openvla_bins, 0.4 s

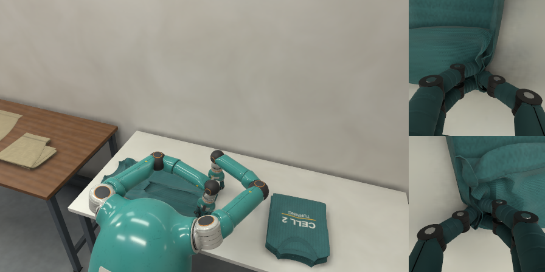R 62 294 1776, -2 80 60, -91 -27 32, 0, tips 0 -7 146, 12 8 147, -12 10 147. L -11 409 1622, -19 74 64, 91 39 -17, 0, tips 0 10 145, 12 -5 147, -12 -6 147. Base. Camera 1319, 2 -80 -60

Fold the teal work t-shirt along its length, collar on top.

112 101 117 129 127 130 0 128 128 128 128 128 128 128 128 128 110 98 117 124 136 118 0 128 128 128 128 128 128 128 128 128 128 128 128
